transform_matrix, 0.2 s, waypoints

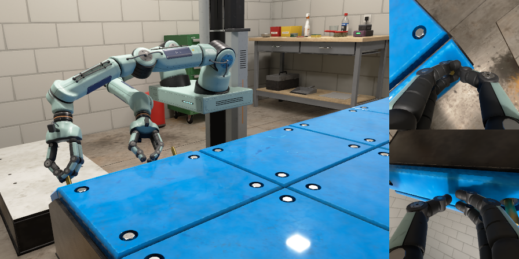R 572 417 37, 36 75 -56, -93 28 -22, 6, tips 0 -16 177, 15 11 175, -15 14 178. L 867 417 46, 22 49 -84, 79 -59 -14, 0, tips 0 10 175, 15 6 172, -15 1 174. Camera 1135 1496 483, -56 -78 -28, -80 59 -3
right matrix: 0.005 -0.934 0.356 0.572 -0.599 0.283 0.749 0.417 -0.801 -0.217 -0.558 0.037; gripper: 0.006; thumb: 0.000 -0.016 0.177; index: 0.015 0.011 0.175; middle: -0.015 0.014 0.178
left matrix: 0.566 0.794 0.220 0.867 0.641 -0.592 0.489 0.417 0.519 -0.136 -0.844 0.046; gripper: 0.000; thumb: 0.000 0.010 0.175; index: 0.015 0.006 0.172; middle: -0.015 0.001 0.174

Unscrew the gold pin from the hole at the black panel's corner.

right matrix: 0.001 -0.937 0.349 0.568 -0.593 0.280 0.755 0.424 -0.805 -0.207 -0.555 0.024; gripper: 0.028; thumb: 0.000 -0.016 0.176; index: 0.015 0.053 0.184
left matrix: 0.202 0.955 0.217 0.862 0.827 -0.285 0.485 0.423 0.525 0.081 -0.847 0.045; thumb: 0.000 -0.018 0.160; index: 0.015 0.014 0.167; middle: -0.015 0.013 0.167
